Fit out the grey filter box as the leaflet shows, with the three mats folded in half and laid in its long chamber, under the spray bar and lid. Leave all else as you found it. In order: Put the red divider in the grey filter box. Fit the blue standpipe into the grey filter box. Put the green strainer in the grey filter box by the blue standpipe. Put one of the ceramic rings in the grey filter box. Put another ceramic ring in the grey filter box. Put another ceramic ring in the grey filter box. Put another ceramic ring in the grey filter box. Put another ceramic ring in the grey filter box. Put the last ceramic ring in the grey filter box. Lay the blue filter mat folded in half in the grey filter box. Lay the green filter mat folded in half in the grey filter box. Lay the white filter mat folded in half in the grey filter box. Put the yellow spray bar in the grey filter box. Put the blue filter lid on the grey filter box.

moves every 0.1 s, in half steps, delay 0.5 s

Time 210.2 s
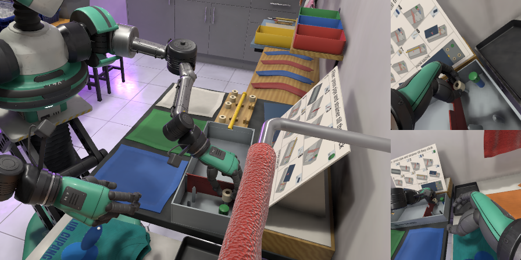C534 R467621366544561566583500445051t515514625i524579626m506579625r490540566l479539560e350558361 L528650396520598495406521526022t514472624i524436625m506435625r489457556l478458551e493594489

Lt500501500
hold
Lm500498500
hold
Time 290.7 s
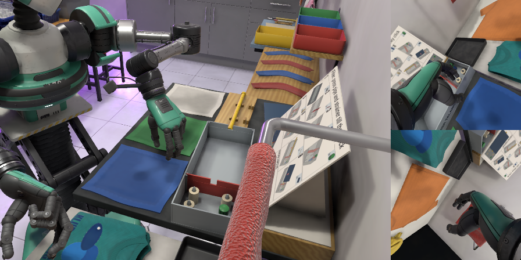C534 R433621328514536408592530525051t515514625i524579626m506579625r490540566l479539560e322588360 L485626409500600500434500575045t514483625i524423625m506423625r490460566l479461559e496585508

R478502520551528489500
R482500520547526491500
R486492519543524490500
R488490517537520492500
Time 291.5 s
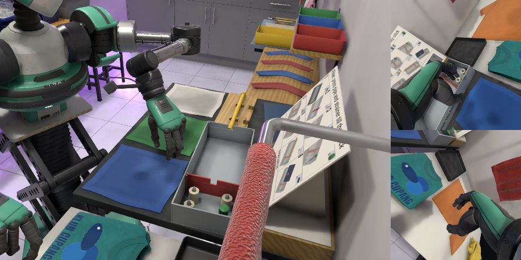C534 R419631335495594467600503492051t515514625i524579626m506579625r490540566l479539560e315588364 L485625409500600500434500575045t514483625i524423625m506423625r490460566l479461559e496585508

R495492506512506497500
R498496504
hold
R500500502500500500500
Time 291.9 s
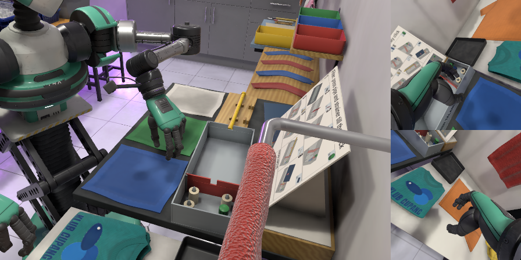C534 R417629339498600490598500480051t515514625i524579626m506579625r490540566l479539560e313587365 L485625409500600500434500575045t514483625i524423625m506423625r490460566l479461559e496585508

hold
hold
hold
B497505504
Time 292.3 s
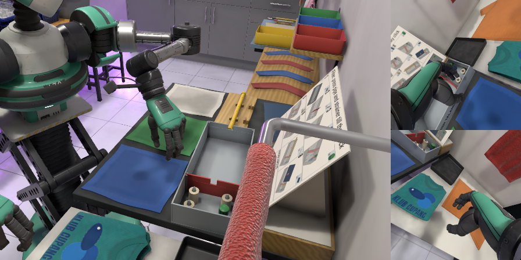C534 R416628341500600500597500475051t515514625i524579626m506579625r490540566l479539560e312587365 L485625409500600500434500575045t514483625i524423625m506423625r490460566l479461559e496585508

B493513511
B487523520
B482531528
R503494508 B477538534
B475542538
B473545541
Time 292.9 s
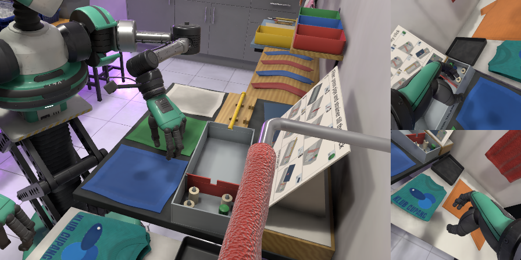C534 R417629342500600500597500476051t515514625i524579626m506579625r490540566l479539560e312587366 L486626410500600501433499574045t514483625i524423625m506423625r490460566l479461559e497585509

B472546542
B473545541
B475541537
B478536533
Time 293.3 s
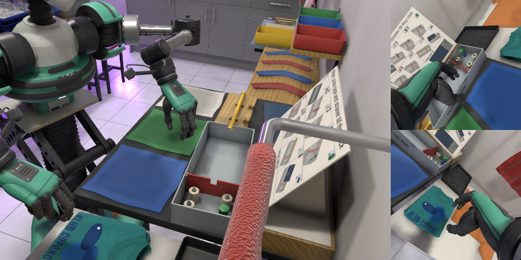C534 R431628361500600500599500484051t515514625i524579626m506579625r490540566l479539560e323587375 L494626435500600501427500569045t514483625i524423625m506423625r490460566l479461559e496585530

L498500496 B482529527
B488521519
B494512510
hold
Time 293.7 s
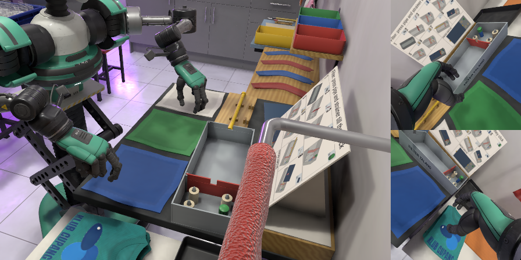C534 R448628390500600500600500496051t515514625i524579626m506579625r490540566l479539560e339587390 L502625471500600500420500560045t514483625i524423625m506423625r490460566l479461559e493585566

hold
hold
hold
hold
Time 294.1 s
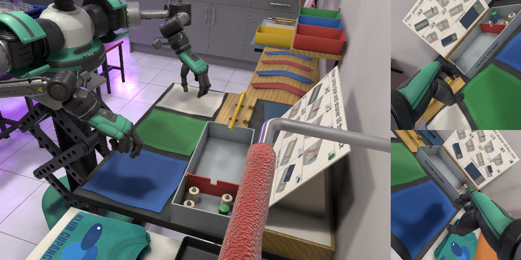C534 R456628408500600499600500502051t515514625i524579626m506579625r490540566l479539560e348587402 L504625492500600500416500554045t514483625i524423625m506423625r490460566l479461559e488585589

hold
hold
hold
R498508498t500503500i500497500m500497500 L486504482t501498500i500502500m500502500
